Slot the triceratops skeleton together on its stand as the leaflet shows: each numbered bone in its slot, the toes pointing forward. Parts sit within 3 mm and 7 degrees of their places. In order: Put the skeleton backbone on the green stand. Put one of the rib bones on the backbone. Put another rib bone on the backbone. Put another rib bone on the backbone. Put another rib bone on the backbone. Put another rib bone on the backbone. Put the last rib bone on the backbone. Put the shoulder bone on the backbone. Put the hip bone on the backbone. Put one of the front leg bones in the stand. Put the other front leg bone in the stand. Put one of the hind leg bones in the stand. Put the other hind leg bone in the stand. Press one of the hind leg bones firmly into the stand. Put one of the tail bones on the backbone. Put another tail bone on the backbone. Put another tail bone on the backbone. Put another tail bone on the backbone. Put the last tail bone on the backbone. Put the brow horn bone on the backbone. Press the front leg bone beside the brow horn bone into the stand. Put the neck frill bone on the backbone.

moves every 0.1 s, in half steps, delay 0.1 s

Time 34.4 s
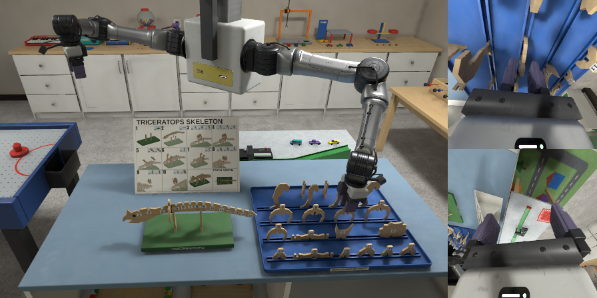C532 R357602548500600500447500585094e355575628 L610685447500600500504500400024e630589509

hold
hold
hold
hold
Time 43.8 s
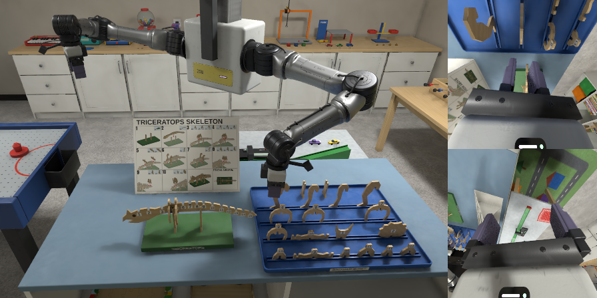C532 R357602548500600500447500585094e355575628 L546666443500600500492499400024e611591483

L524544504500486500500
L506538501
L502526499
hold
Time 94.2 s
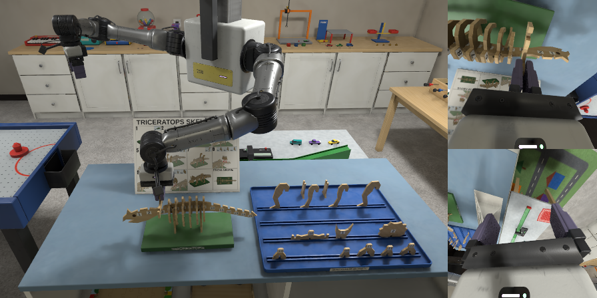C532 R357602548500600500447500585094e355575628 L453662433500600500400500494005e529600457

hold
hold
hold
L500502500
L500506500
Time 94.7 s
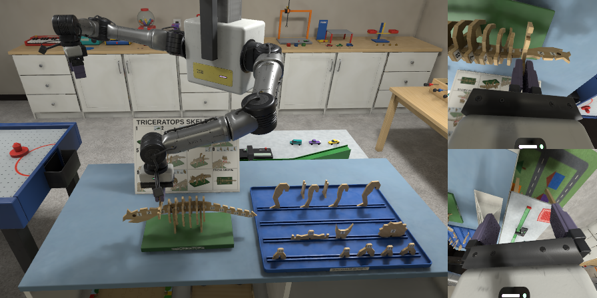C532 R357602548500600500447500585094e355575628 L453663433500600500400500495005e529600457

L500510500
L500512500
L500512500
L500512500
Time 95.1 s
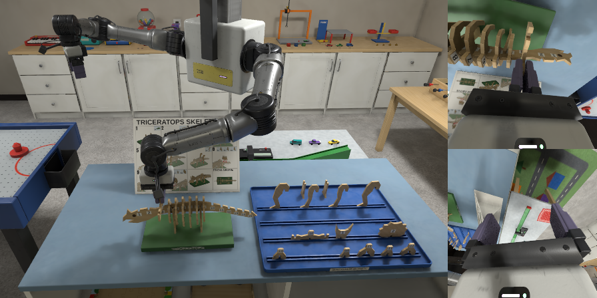C532 R357602548500600500447500585094e355575628 L453665433500600500400500495005e529601458

L500512500
L500512500
L500512500
L500512500
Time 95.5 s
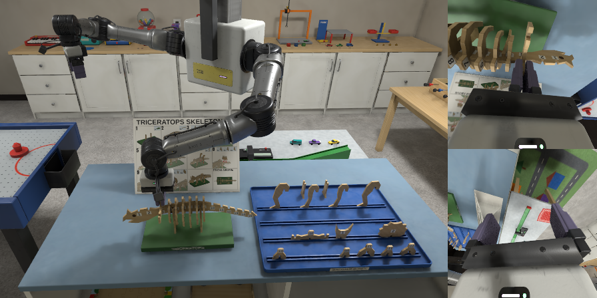C532 R357602548500600500447500585094e355575628 L453667433500600500400500495005e528602458

L500512500
L500512500
L500512500
hold
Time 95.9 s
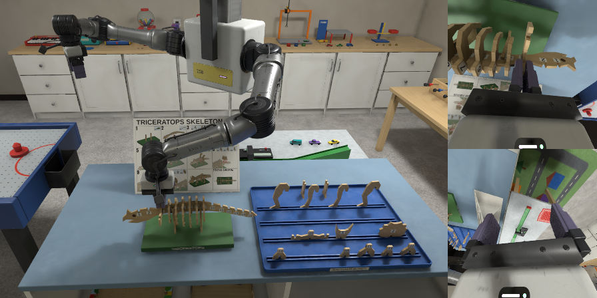C532 R357602548500600500447500585094e355575628 L453670433500600500400500495005e528604458

L500504500
hold
hold
hold
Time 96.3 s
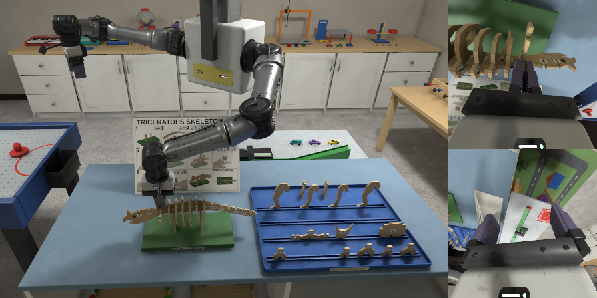C532 R357602548500600500447500585094e355575628 L453670433500600500400500495005e528604458

L500502500500500500510
L500502500500500500508
hold
hold
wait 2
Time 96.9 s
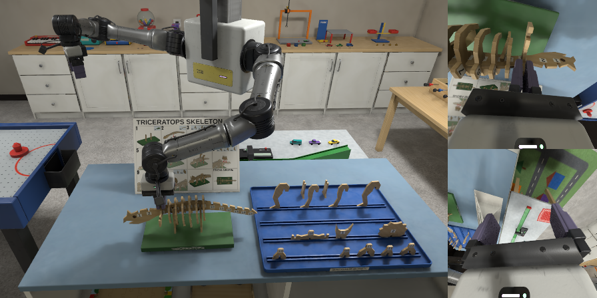C532 R357602548500600500447500585094e355575628 L453670433500600500400500495005e528605458

hold
hold
hold
hold
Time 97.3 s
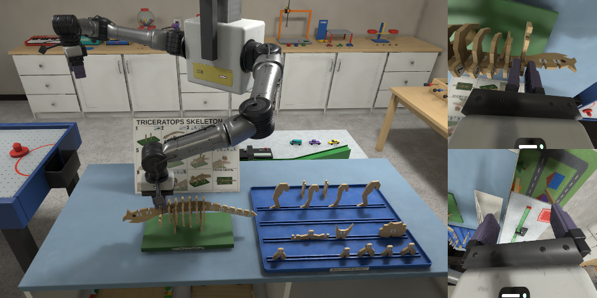C532 R357602548500600500447500585094e355575628 L452670433500600500400500495013e528605458

L502484499
L504464500
L508438497500498500500
L518426498500492500511e529456489
L546436498500482500500
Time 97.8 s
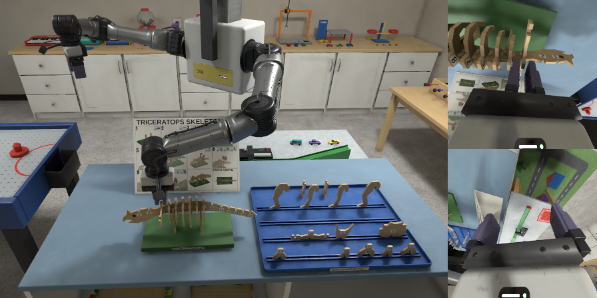C532 R357602548500600500447500585094e355575628 L453664433500600500400500494013e530601458

L578458496502472499500
L599486497502464499500
L604506497500462500500
L603518495500462500500
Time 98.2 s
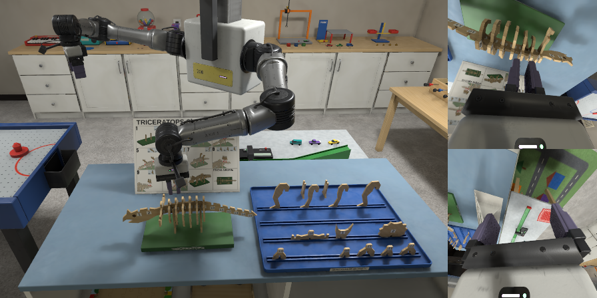C532 R357602548500600500447500585094e355575628 L467654432500600500403500476013e544596456

L603518495501462502500e597498512
L603518495503462501500
L605518494502462499500
L603518495500462500500
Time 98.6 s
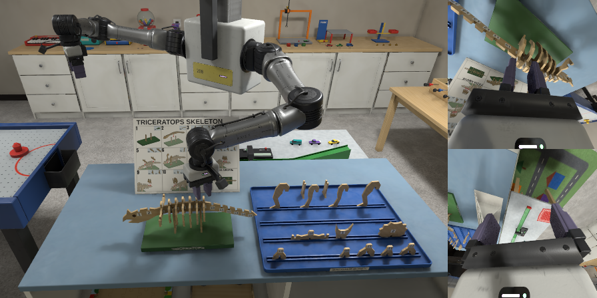C532 R357602548500600500447500585094e355574628 L489658431500600500413500451024e564596458

L604516497500462500500
L605518494500462500500
L605518494500462500500
L603518495500462500500
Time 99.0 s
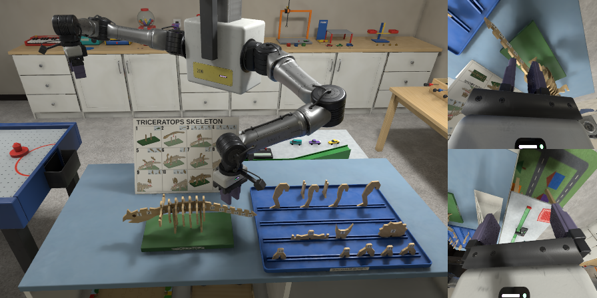C532 R357602548500600500447500585094e355574628 L510661430500600500430500429024e582596464

L604518497502462499500
L603518495502462499500
L603516495499462498500
L603516495499462498500
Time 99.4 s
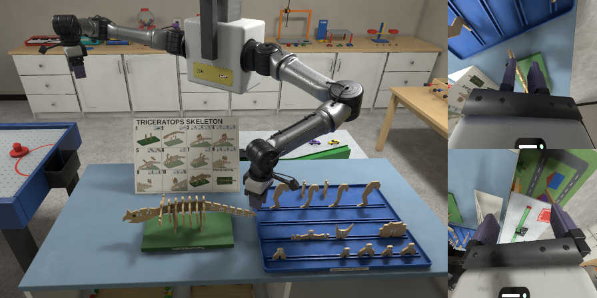C532 R357602548500600500447500585094e355574628 L532665429500600500452500412024e597595472

L604518497500462500500
L603518495500462500500
L603518495500462500500
L596522495500464500500
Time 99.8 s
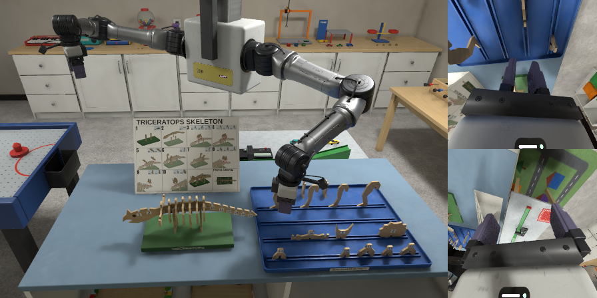C532 R357602548500600500447500585094e355574628 L553669428500600500478500403024e608593481

L587530495500468500500
L566546496500476500500
L548558498500484500500
L526560500499490498500
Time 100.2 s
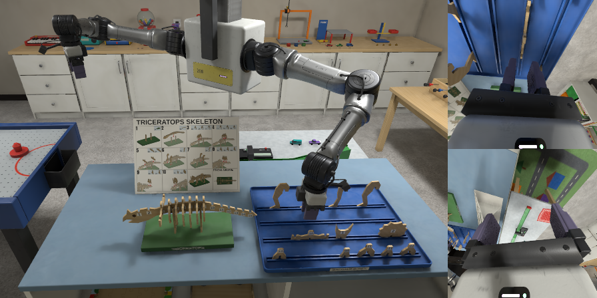C532 R357602548500600500447500585094e355574628 L571675427500600500500500400024e614592486

L512552500
L502540499
L500526500500500500500
L500512500
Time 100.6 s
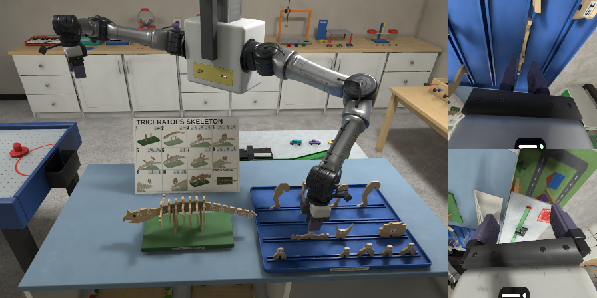C532 R357602548500600500447500585094e355574628 L575686427500600500505500400024e612595484

hold
hold
hold
L500516500
L500532500e486506485
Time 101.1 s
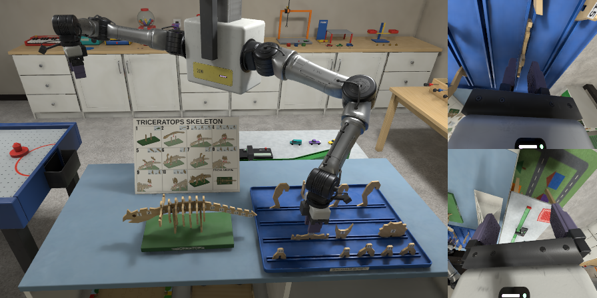C532 R357602548500600500447500585094e355574628 L575688427500600500505500400024e611596484

L498536501
L499524498
L502514499
hold
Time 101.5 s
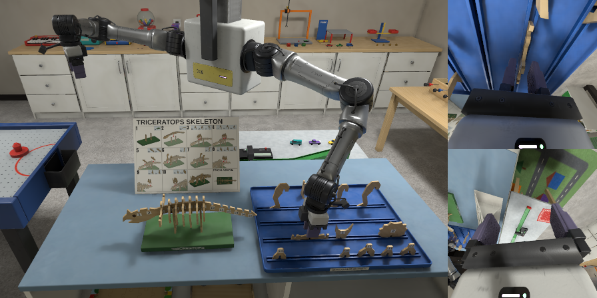C532 R357602548500600500447500585094e355575628 L574694427500600500505500400024e609597481

L500500500
L500500500500500500476
hold
L500500500
hold
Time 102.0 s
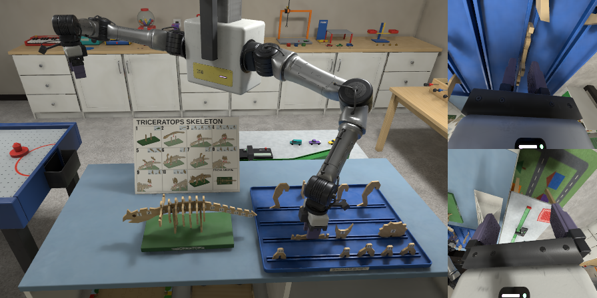C532 R357602548500600500447500585094e355575628 L575695426500600500505500400024e609598481

hold
hold
hold
hold
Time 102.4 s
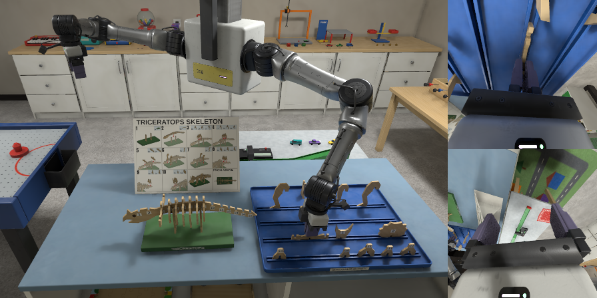C532 R357602548500600500447500585094e355575628 L574694427500600500505500400005e609598481

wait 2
L500482500
L498464501
L487444501500508500500
L469436503500518500500
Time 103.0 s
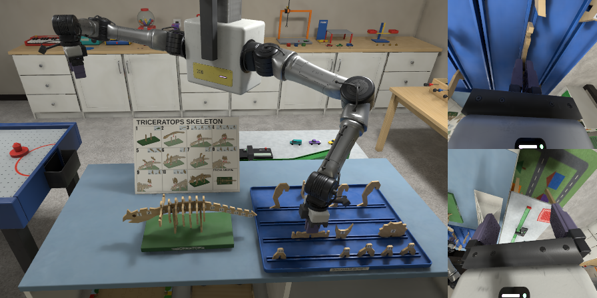C532 R357602548500600500447500585094e355575628 L574690427500600500504500400005e610596482

L439440505500532500500
L418452509502544499500
L405460510502552499500
L402460509501554502500
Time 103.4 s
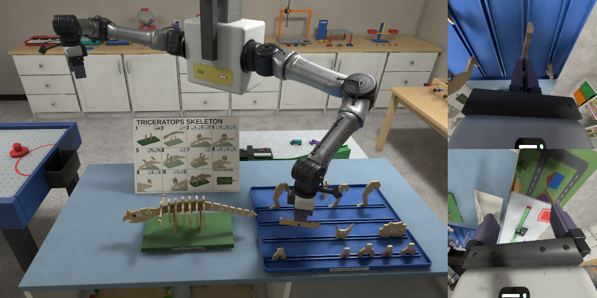C532 R357602548500600500447500585094e355575628 L561678428501600500479500402005e610594482

L405462510501552502500
L406462512500552500500
L401462512500554500500
L403462511500554500500e451496462
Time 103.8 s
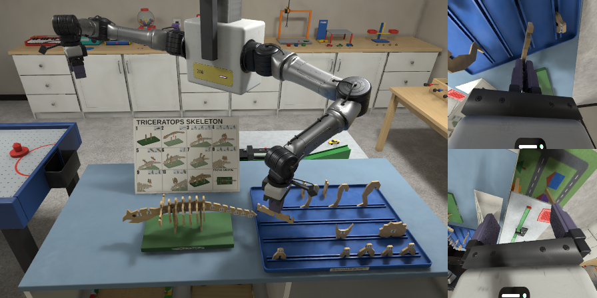C532 R357602548500600500447500585094e355575628 L541670430500600500444500417005e604595477

L402462509500552500500
L405462510500552500500
L403462511500554500500
L405462510500552500500
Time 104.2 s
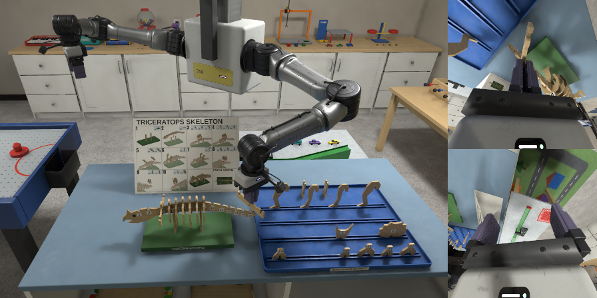C532 R357602548500600500447500585094e355575628 L521662433501600500417500444005e593594469

L405462510500552500500
L408464510501550502500
L416474510501546502500e434490473
L429488507500538500500
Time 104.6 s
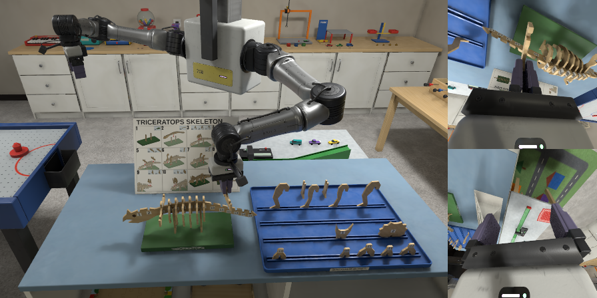C532 R357602548500600500447500585094e355575628 L502654435500600500402500478005e580594462

L454514505500526500500
L477536505500514500500
L495538503
L500526500
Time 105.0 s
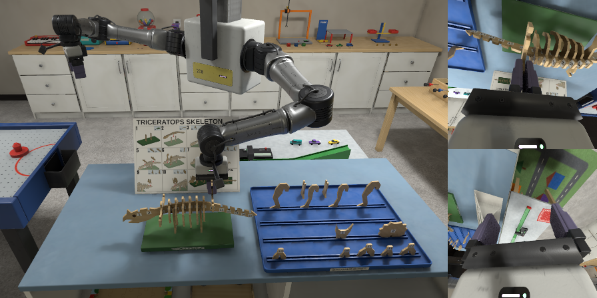C532 R357602548500600500447500585094e355574628 L493658436500600500400500495005e570595459

L499512498
hold
L500502500
hold
hold
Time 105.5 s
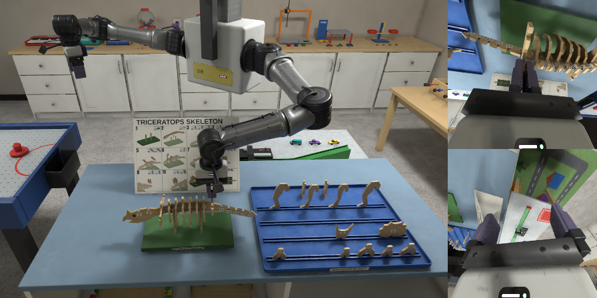C532 R357602548500600500447500585094e355574628 L493661436500600500400500495005e569596459

hold
L500502500
L501506502
L501510502
L500512500
L500512500
